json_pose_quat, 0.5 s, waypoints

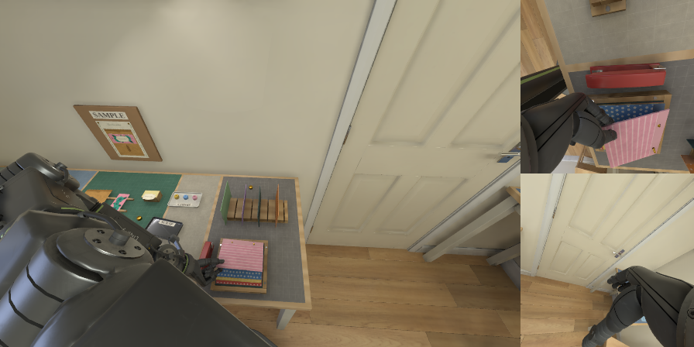R 404 -400 543, 0 0 -100, 100 0 0, 81, tips 13 -10 103, 18 89 104, 3 90 105, -11 90 102, -24 88 86. L 251 282 68, 81 -48 -33, 42 8 90, 0, tips 12 -33 104, 20 -44 106, 5 -46 105, -8 -35 47, -18 -35 42. Base. Head 33 46. Camera 119 44 739, 58 38 -72, 54 -84 0
{"right": {"position": [0.404, -0.400, 0.543], "rotation": [0.001, -0.707, -0.707, 0.000], "gripper": 0.081, "thumb": [0.013, -0.010, 0.103], "index": [0.018, 0.089, 0.104], "middle": [0.003, 0.090, 0.105], "ring": [-0.011, 0.090, 0.102], "little": [-0.024, 0.088, 0.086]}, "left": {"position": [0.251, 0.282, 0.068], "rotation": [0.537, 0.643, 0.503, 0.210], "gripper": 0.000, "thumb": [0.012, -0.033, 0.104], "index": [0.020, -0.044, 0.106], "middle": [0.005, -0.046, 0.105], "ring": [-0.008, -0.035, 0.047], "little": [-0.018, -0.035, 0.042]}, "base": [0.000, 0.000, 0.000], "head": [0.572, 0.802]}

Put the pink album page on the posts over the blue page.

{"right": {"position": [0.404, -0.401, 0.543]}, "left": {"position": [0.225, 0.295, 0.073], "rotation": [0.538, 0.644, 0.503, 0.210], "gripper": 0.017, "thumb": [0.013, -0.025, 0.104], "index": [0.021, -0.056, 0.105], "middle": [0.005, -0.052, 0.105], "ring": [-0.008, -0.034, 0.052], "little": [-0.017, -0.033, 0.048]}, "base": [0.000, 0.001, 0.001], "head": [0.566, 0.801]}
